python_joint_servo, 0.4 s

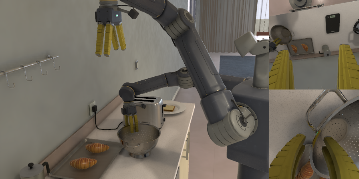R joints 95 -4 -112 48 -88 96 133, 680 74 89, -19 9 -98, -88 42 21, 45. L joints 143 -15 85 80 -80 -148 5, 388 452 631, 0 0 -100, -39 92 0, 110. Camera -306 1067 780, 66 -69 -30, -73 -68 -4
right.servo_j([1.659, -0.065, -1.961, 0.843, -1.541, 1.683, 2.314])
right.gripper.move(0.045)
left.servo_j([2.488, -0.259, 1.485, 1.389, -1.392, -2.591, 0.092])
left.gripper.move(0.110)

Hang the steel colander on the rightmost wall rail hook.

right.servo_j([1.652, -0.062, -1.961, 0.852, -1.543, 1.671, 2.326])
right.gripper.move(0.000)
